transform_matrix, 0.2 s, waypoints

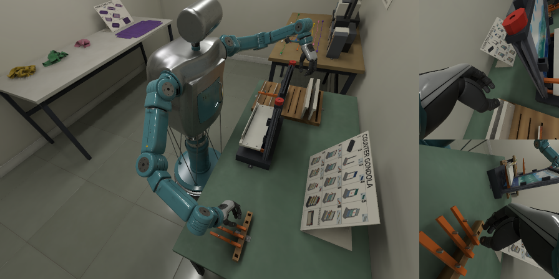R 535 -410 813, 51 9 -85, -16 99 1, 17, tips 15 31 124, 23 63 125, 7 63 125. L 493 403 1053, 1 0 -100, -87 50 -1, 26, tips 15 -26 124, 23 -68 126, 6 -68 125. Base. Camera 639 -672 1600, -41 53 -74, 82 56 -5
right matrix: -0.844 -0.159 0.512 0.535 -0.131 0.987 0.091 -0.410 -0.520 0.010 -0.854 0.813; gripper: 0.017; thumb: 0.015 0.031 0.124; index: 0.023 0.063 0.125; middle: 0.007 0.063 0.125
left matrix: -0.496 -0.868 0.008 0.493 -0.868 0.496 -0.005 0.403 0.000 -0.009 -1.000 1.053; gripper: 0.026; thumb: 0.015 -0.026 0.124; index: 0.023 -0.068 0.126; middle: 0.006 -0.068 0.125
base: 0.000 0.000 0.000

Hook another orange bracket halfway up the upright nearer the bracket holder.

right matrix: -0.836 -0.168 0.522 0.539 -0.143 0.986 0.089 -0.413 -0.529 0.000 -0.848 0.807; index: 0.023 0.062 0.125
left matrix: -0.496 -0.868 0.008 0.493 -0.868 0.496 -0.005 0.403 0.000 -0.010 -1.000 1.053; thumb: 0.015 -0.026 0.125; middle: 0.006 -0.067 0.125
